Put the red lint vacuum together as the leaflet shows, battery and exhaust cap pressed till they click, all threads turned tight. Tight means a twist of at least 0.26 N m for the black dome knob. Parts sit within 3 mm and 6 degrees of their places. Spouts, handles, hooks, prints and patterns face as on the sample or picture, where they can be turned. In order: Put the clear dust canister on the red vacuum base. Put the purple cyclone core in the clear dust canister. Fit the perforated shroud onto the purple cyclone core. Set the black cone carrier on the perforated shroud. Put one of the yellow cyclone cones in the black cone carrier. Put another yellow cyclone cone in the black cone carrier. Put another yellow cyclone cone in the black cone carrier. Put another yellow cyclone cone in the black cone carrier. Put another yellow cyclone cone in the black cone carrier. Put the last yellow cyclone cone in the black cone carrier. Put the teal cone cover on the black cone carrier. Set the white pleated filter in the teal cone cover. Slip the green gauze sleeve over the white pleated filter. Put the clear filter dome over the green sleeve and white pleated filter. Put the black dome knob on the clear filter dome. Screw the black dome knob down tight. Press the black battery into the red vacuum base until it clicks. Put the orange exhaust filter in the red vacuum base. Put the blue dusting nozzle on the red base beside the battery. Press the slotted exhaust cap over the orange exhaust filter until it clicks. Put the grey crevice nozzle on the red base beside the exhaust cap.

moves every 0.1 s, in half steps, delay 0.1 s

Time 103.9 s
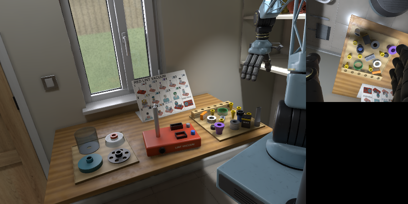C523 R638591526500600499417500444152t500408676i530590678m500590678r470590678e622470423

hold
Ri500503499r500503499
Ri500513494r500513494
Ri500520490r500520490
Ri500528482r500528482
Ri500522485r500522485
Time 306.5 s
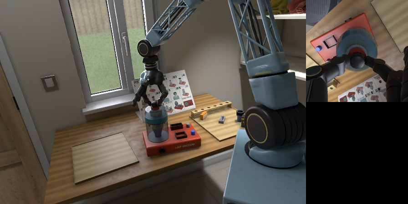C523 R493606496500600500412500548025t500475675i530604673m500524678r470604672e567472434

R503500503500592500500
R503498503498592501500i500498501r500497501
R503498503498590501500
R503500503500590500500i500496502r500498501
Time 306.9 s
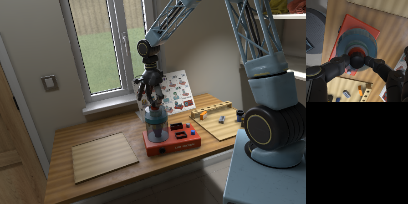C523 R493606496500600500461500592025t500475675i530604673m500524678r470600674e564472431

R503498503500590500500t500514495r500496502e490500491
R503498501500590500500
R503500501500590500500i500497501r500497501
R503498501499590498500
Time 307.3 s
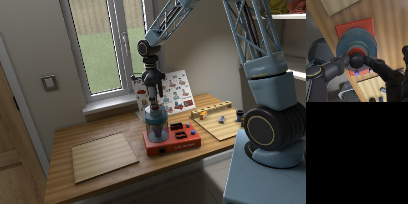C523 R493606496500600500525500597025t500474676i530600674m500523678r470597676e561471429

R503498501500590500500i500497501m500479492r500498500
R503500501500588500500i500497501
R503498501500588500500
R503498501498590501500
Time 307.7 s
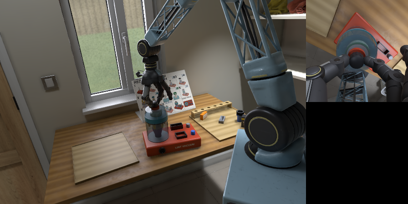C523 R493606496500600500573500568025t500474676i530597675m500523678r470594676e559471427

R503498501500590500500e495500493
R503498501500590500500
R503498501500584500500
R502498499500554500500
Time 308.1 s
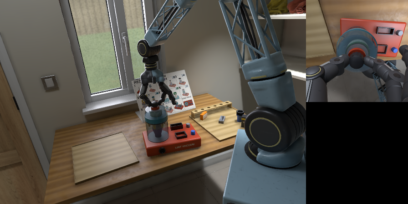C523 R493606496500600500600500509025t500474676i530595676m500523678r470594676e557471425

R501498502500520500500
hold
hold
R500500500500500500500
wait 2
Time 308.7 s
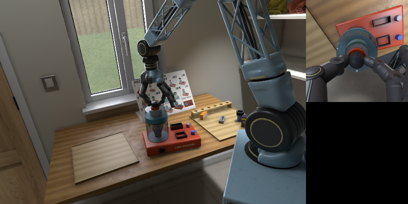C523 R493606496500600500599500485025t500474676i530595676m500523678r470594676e556471424

hold
R501498502500502500500t500513496i500499500m500482494
Rt500505499m500492498
R503498501500502500500t500499500i500501500m500500501
Ri500501500m500501500
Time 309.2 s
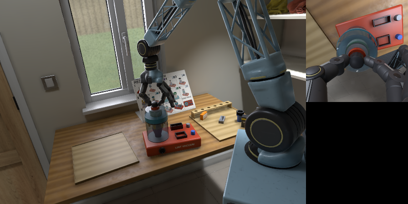C523 R493606496500600500599500484027t500473676i530594676m500523678r470594676e556471424

hold
R500500500501494502500t500500499m500501499
R500500500500464500500t500499499i500502499m500503499r500502499
R500500500500430500500t500494500i500508496m500507500r500509496
R500500500500412500500t500494500i500517491r500516492
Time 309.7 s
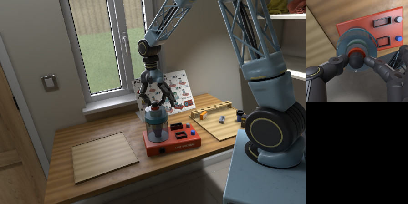C523 R493606496500600500600500494031t500471676i530596676m500525678r470594676e557471424

R502500499500410500500t500494500i500517490r500517491
R500500500500410500500t500498500i500516489r500516490
R498500501500408500500t500501500i500512490r500515489
R500500500500408500500i500510492r500511491
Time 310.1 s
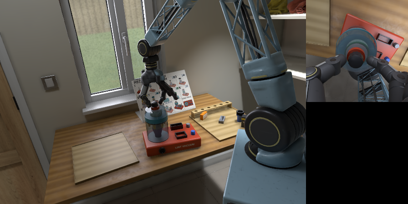C523 R493606496500600500579500561043t500465676i530615664m500531678r470615665e559471427

R502498499500410500500i500507494r500507494e519500514
R499500498500410500500r500504497
R500500500500410500500
R500500500500410500500i500501499r500501499
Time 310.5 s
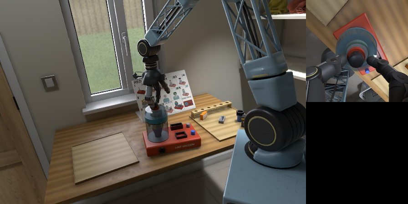C523 R493606496500600500532500595041t500467676i530623658m500531678r470623658e561471429

R500498500502410499500
R500500500500410500500
R500500500500410500500
R500500500500410500500e520502516
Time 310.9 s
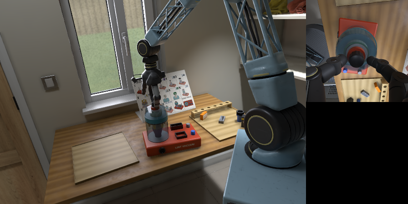C523 R493606496500600500467500595041t500467676i530624657m500531678r470624657e564472431

R502498499500410500500
R502500499500410500500
R500500500500408500500
R500500500500408500500
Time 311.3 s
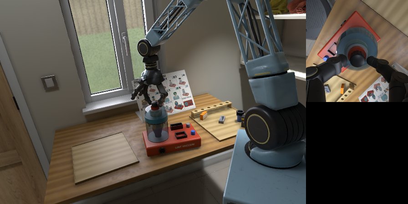C523 R493606496500600500412500548041t500467676i530624657m500531678r470624657e568472435

R500500500500408500500
R500500500500406500500e523506523
R500500500500406500500
R501500502500406500500
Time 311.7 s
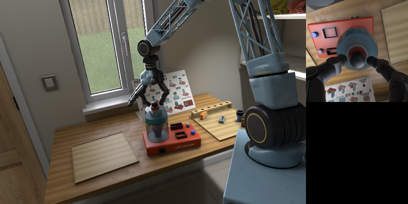C523 R493606496500600500400500490041t500467676i530624657m500531678r470624657e571473438

R500500500502406499500
R500500500502406499500
R500500500500406500500e527512528
R500500500500406500500
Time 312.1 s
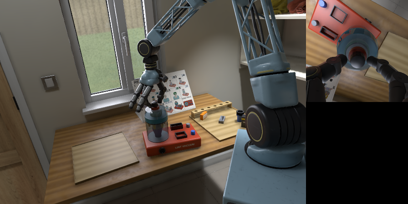C523 R493606496500600501429501429041t500467676i530624657m500531678r470624657e575475442

R500500500500404500500
R499500498500404500500
R500502500500402500500t500503500m500496500e535520542
R500500500500402500500t500507500m500493500
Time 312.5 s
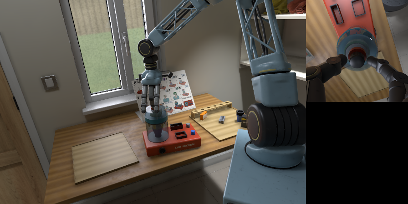C523 R493606496500600500491500400041t500467676i530624657m500531678r470624657e581478448

R500500500500416500500t500510500m500490500
R499500498500454500500t500502500m500497499
R500500500500486500500t500509497i500497503m500485495r500496503
Rt500518493i500495505m500472488r500493506
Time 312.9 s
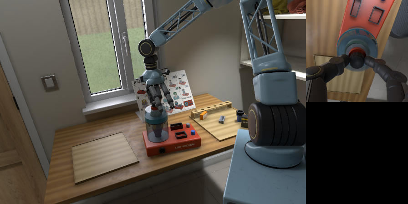C523 R494606496500600500546500411029t500473676i530624657m500525678r470624657e587481455

Rt500526489i500493506m500462481r500492506
Ri500492506m500464482r500492506
R498498501500504500500t500525490i500492506m500463482r500492506
R499498498500520500500i500492506r500492505
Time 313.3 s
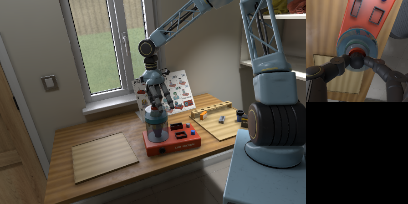C523 R494606496500600500546500411024t500475675i530616664m500523677r470615664e587482456

R499498498500556500500i500492505r500492505
R500498500500588500500i500492505r500492505
R500498500500600500500i500492505r500492505
R500498500500600500500i500492505r500492504e472482464
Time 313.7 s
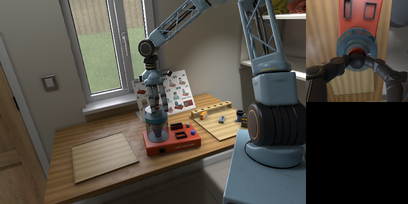C523 R494606496500600500512500401024t500475675i530608669m500523677r470607669e583479451

R498498501500598500500i500492505r500492504
R499498503500598500500i500494503r500493504
R499498503500596500500
R499498503500596500500
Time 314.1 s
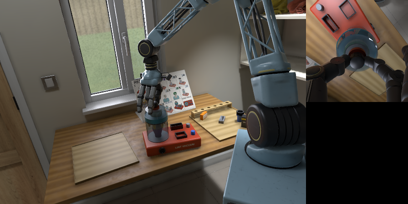C523 R493606496500600500437500423024t500475675i530599675m500523677r470597675e575475443

R499498503500594500500i500497501m500462482r500498501
R499498503500594500500e481492480
R502498504500594500500
R502498504500594500500
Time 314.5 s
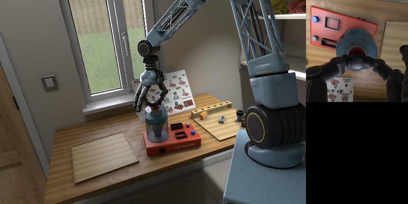C523 R493606495500600500402500480024t500475675i530596676m500523677r470595676e571473438

R502498504500594500500
R502498504500594500500
R502498504500594500500
R502498504499592498500e486498488
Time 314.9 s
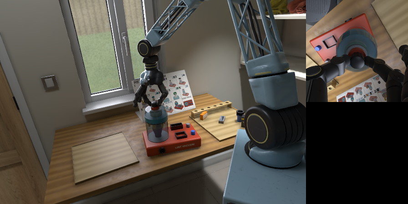C523 R493606495499600500408500539024t500475675i530595676m500523677r470595676e568472435

R502498506499592498500
R504498505500592500500
R503498503500590500500
R505498502500590500500
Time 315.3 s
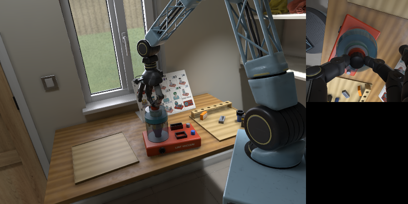C523 R493606495500600500459500591024t500475675i530595676m500523677r470595676e564472431

R506498504500590500500
R505498502500590500500
R505498502497590499500e493500494
R505498502497590499500
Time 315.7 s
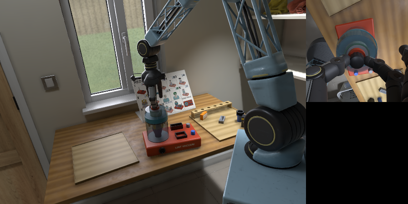C523 R493606496500600500515500599024t500475675i530595676m500523677r470595676e561471429

R505498502500590500500
R504498500500590500500
R504498500500590500500
R504498500498590501500
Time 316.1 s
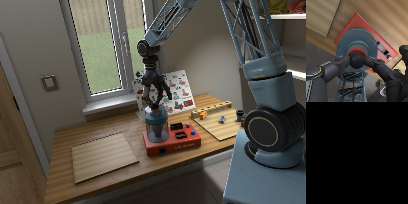C523 R493606496500600500578500563024t500475675i530595676m500522677r470595676e559471426

R504498500500590500500
R504498500500590500500
R504498498498586501500
R502498499498556501500
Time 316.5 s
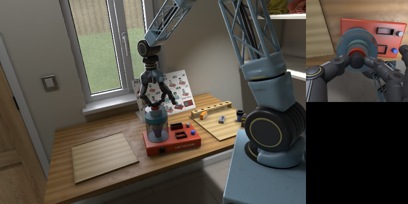C523 R493606496500600500599500511024t500475675i530595676m500522677r470595676e557471424

R502498499499522498500
hold
R502498499500500500500
Rt500520492m500470487
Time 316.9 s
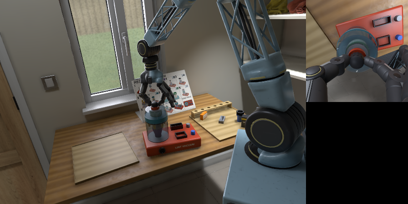C523 R493606496500600500599500485024t500475675i530595676m500522677r470595676e555471423

R502498499500502500500t500508497m500488496
R502498499500504500500t500499500m500500501
Rm500501500
hold
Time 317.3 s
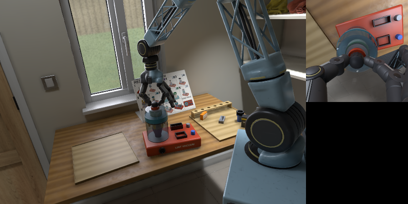C523 R493606496500600500599500483026t500473675i530595676m500523678r470595676e555471423

Rt500500499m500501499
R500500500500496500500t500499499m500502499e507500506
R500500500500466500500t500495500i500508496m500507500r500509496
R503500501500432500500t500494500i500517491r500517491
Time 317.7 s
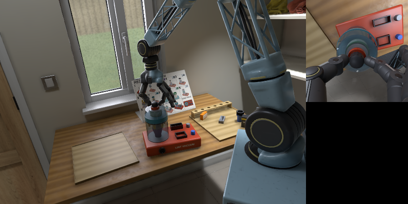C523 R493606496500600500600500492032t500470675i530596676m500526677r470596676e556471424

R500500500500414500500i500517490r500519489
R500500500500410500500t500498500i500516489r500515490
R500498500500410500500i500514489r500512491
R500498500500410500500i500512491r500511491
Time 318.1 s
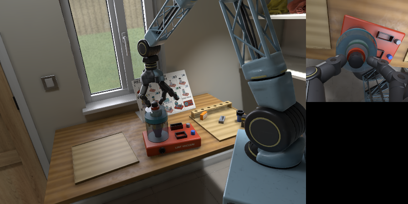C523 R493606496500600500589500546041t500466676i530614665m500531678r470615665e558471426

R500500500500410500500
R500500500500410500500e517500515
R499500498500410500500
R502500499500410500500r500501499
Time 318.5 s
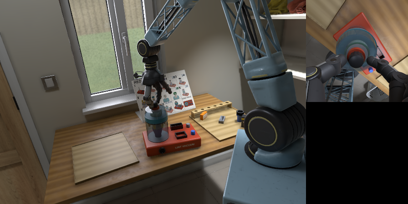C523 R493606496500600500535500594041t500466676i530624657m500531678r470624658e561471429

R499500498500410500500
R500500500500410500500i500500499
R501498502501410502500
R500500500501410502500i500501499
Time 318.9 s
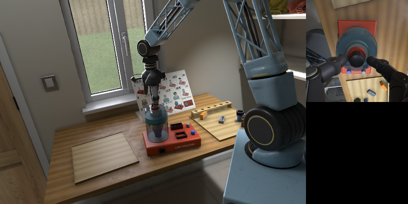C523 R493606496500600500478500598041t500466676i530623658m500531678r470624657e563472430

R500500500502410499500e518502516
R500500500502410499500
R502500499500410500500
R501500497500408500500
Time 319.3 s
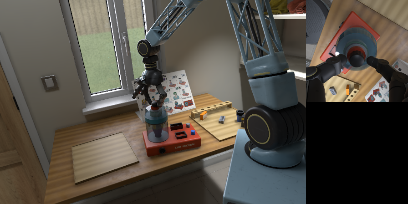C523 R493606496500600500423500564041t500466676i530625656m500531678r470624657e566472433

R500500500500408500500
R501500502499408498500
R501500502501406497500
R500500500502406499500e522508521
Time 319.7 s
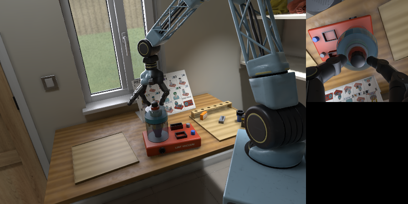C523 R493606496501600500400501493041t500466676i530625657m500531678r470624657e570473437

R499500498500406500500
R500500500500406500500
R498500501500406500500
R499498498500406500500
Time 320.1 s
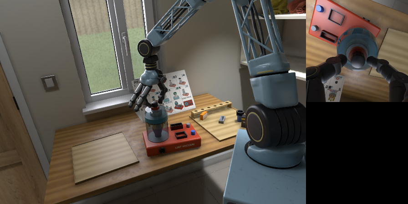C523 R493606496500600500428500431041t500466676i530625657m500531678r470624657e575475442

R502500499500406500500
R501500502500406500500e531514533
R500500500500404500500
R500500500500402500500
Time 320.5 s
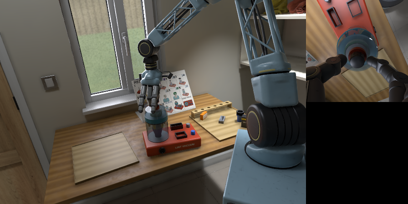C523 R493606496500600500488500401041t500466676i530625657m500531678r470624657e581477448

R499500498500402500500
R499500498500414500500
R500500500500450500500
hold
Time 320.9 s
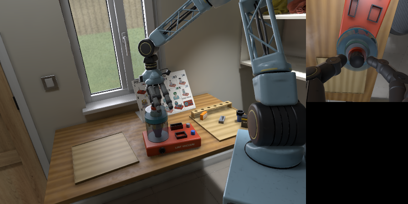C523 R494606496500600500543500410041t500466676i530625657m500531678r470624657e585480453

hold
R500500500
Rt500502500m500499500
R500500500500502500500t500505500m500495500
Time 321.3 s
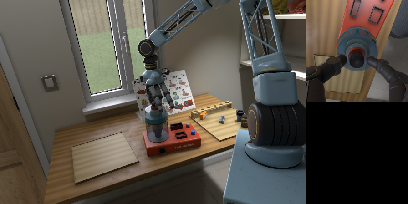C523 R493606496500600500545500411041t500466676i530625657m500531678r470624657e586481454

R500500500500504500500t500508500m500492500
Rt500511500m500489500
Rt500504500i500499501m500495499r500499501
Rt500512496i500495504m500482493r500494505
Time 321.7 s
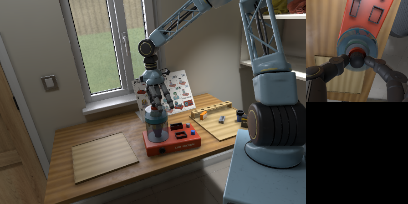C523 R493606496500600500543500410029t500473676i530625657m500525678r470624657e586481454

R500500500500510500500t500521491i500493506m500468485r500493506
R500500500500540500500t500525489i500493506m500463482r500492506e490492487
R500500500500568500500t500525489i500492506m500462481r500492506
R500498500500580500500i500492506m500462482r500492506
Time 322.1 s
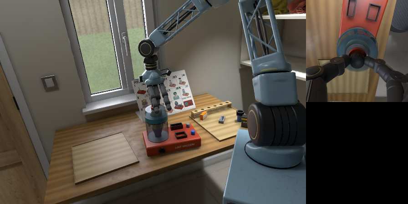C523 R493606496500600500519500402025t500475675i530617663m500524677r470616664e584479452

R500498500500582500500t500524490i500492506r500492505
R500498500500580500500i500492505r500492505
R500498500500580500500i500492505r500492505
R500498500500582500500i500492505r500492505
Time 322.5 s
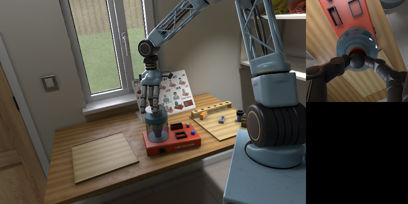C523 R493606496500600500468500405025t500475675i530608669m500524677r470607670e579477447

R498498501500582500500i500492504r500492505
R499498503500580500500r500493504e482492482
R499498503500580500500
R501498502500582500500i500495502
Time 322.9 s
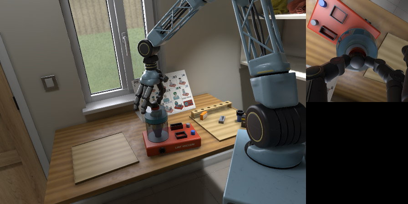C523 R493606496500600500420500439025t500475675i530599674m500524677r470599675e575475442

R501498502500582500500
R499498503500580500500
R500498504500580500500
R502498504500582500500
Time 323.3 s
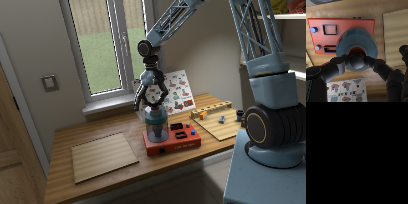C523 R493606495500600500400500494025t500475675i530596676m500524677r470597676e571473437

R502498504500582500500e488498488
R502498504500580500500
R502498504500580500500
R502498504500582500500
